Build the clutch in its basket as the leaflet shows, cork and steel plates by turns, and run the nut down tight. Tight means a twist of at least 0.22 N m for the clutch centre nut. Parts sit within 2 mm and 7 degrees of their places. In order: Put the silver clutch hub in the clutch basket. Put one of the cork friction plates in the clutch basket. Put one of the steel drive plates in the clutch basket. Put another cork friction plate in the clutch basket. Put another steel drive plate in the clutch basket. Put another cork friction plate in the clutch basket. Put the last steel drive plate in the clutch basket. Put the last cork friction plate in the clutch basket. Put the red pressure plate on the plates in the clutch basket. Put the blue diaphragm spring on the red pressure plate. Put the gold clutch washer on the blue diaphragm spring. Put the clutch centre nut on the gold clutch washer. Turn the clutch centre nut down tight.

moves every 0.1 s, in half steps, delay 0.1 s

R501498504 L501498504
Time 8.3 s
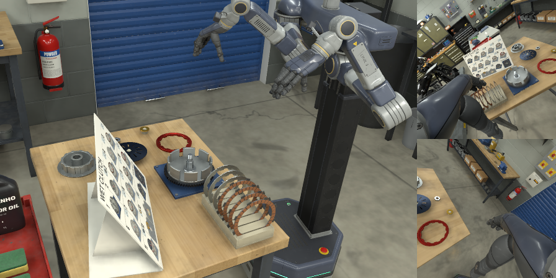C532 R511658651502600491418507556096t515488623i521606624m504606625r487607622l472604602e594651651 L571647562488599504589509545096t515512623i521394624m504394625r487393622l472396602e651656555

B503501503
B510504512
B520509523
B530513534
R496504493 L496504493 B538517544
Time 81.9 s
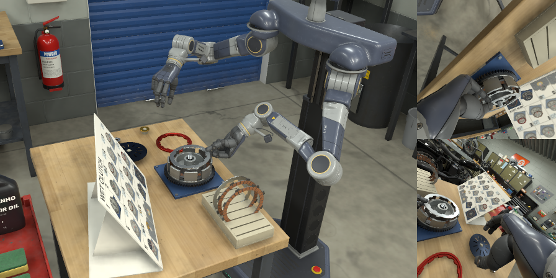C532 R473690616488595472462469413059t515510625i524584625m506584626r490540566l478539559e512682720 L514714575408495461508400495000t516458624i516447625m506455563r490457556l478458551e603699534

L502518500500498498500
L504516499
L504512499501500498500
L504510499506500490500
L503510497508500483500e497504505
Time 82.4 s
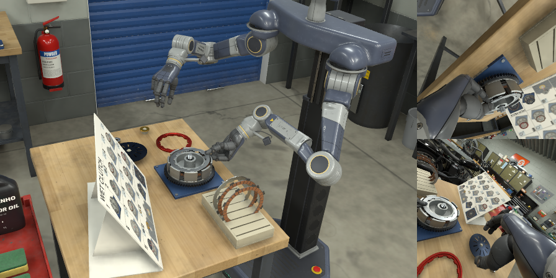C532 R473690616488595472462469413059t515510625i524584625m506584626r490540566l478539559e512682720 L514717575408497460506400494000t516459624i517448625m506455563r490457556l478458551e603700535

L501506498510500481500e493502506
L504504499507500488500
L504502499503500495500
hold
hold
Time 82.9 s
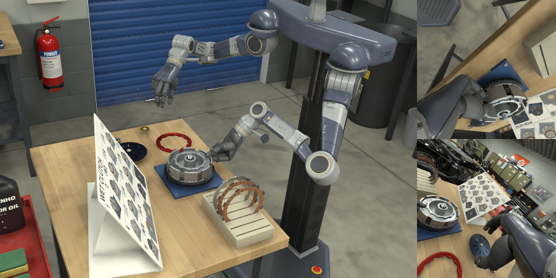C532 R473690616488595472463469413059t515510625i524584625m506584626r490540566l478539559e512682720 L514720575409510460494401488000t516459624i517448625m506455563r490457556l478458551e602700536

L502498500t502484494i503515493
L504496499t501495498i501505498
L518496506t500501500i500499500
L532494512502498500500
L543470516510494499500t500502500i499499500
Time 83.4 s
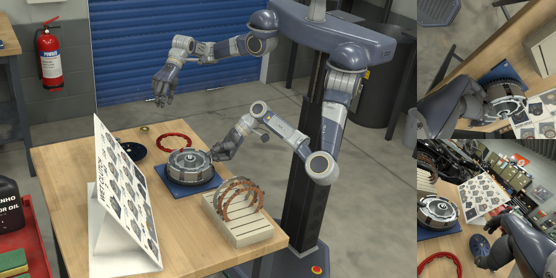C532 R473690616488595472462469413059t515510625i524584625m506584626r490540566l478539559e512682720 L515719575409511460494401488000t516460624i517446625m506455563r490457556l478458551e602700536

L548444508518488497500m500500502r500501501l500501501
L548428496530480494500t500507500i499493500r500501502
L545420480540474494500m500501507r500502506l501502505
L539428457544472493500m500501504r500501504l501501504
L536440439544470493500t500503500m500501507r500501507
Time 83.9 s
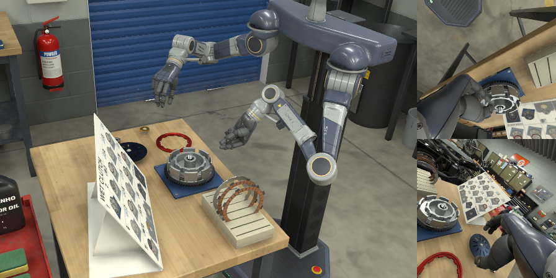C532 R473690616488595472462469413059t515510625i524584625m506584626r490540566l478539559e512682720 L526707576414521453493405470000t515464624i516443625m506455564r490458557l478459552e602703539

L535444429544470493500i500499500m500500505r500501505l501501503e516490483
L535446427544470493500m500500505e522464457
L533450426544470493500l500501503e537446441
L533456426546470492500r500500501e552444443
L530464422546470492500e563452455
